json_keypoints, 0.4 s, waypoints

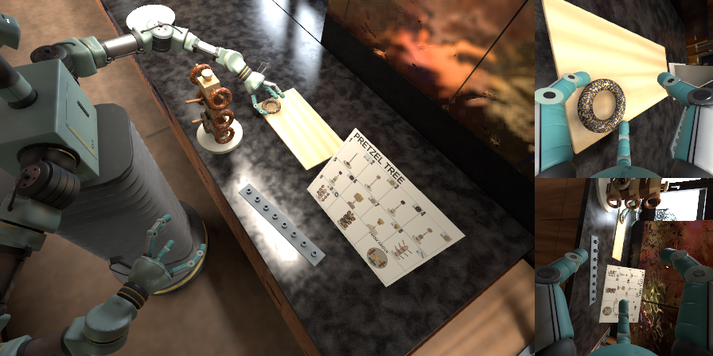R 297 -395 1166, 63 71 -30, 57 -16 81, 112, tips 0 -64 147, 56 32 147, -56 31 147. L 743 174 955, 59 -57 -58, 42 -40 82, 105, tips 0 60 146, 53 -30 147, -52 -30 146. Base. Camera 434 -685 1888, 16 47 -87, 95 -30 1
{"right": {"points": [221.3, -480.3, 1202.4, 260.0, -384.6, 1112.4, 334.6, -405.2, 1219.3], "thumb": [0.0, -64.1, 147.2], "index": [55.6, 31.7, 146.8], "middle": [-55.7, 31.4, 147.2]}, "left": {"points": [672.0, 241.6, 1024.4, 768.6, 148.6, 1006.3, 716.8, 198.4, 904.3], "thumb": [0.0, 60.3, 146.3], "index": [52.7, -30.1, 146.7], "middle": [-52.2, -30.0, 146.3]}, "base": [0.0, 0.0, 0.000]}

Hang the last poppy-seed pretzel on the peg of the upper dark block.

{"right": {"points": [221.2, -480.1, 1202.4, 260.0, -384.4, 1112.5, 334.4, -404.9, 1219.4], "thumb": [0.0, -63.8, 147.2], "index": [56.5, 31.3, 146.7], "middle": [-56.3, 31.5, 147.1]}, "left": {"points": [671.3, 241.4, 1018.8, 768.1, 148.5, 1001.0, 716.3, 198.3, 898.6], "thumb": [0.0, 60.4, 146.3], "index": [52.6, -30.6, 146.3], "middle": [-52.5, -30.1, 146.2]}, "base": [0.1, 0.0, 0.000]}
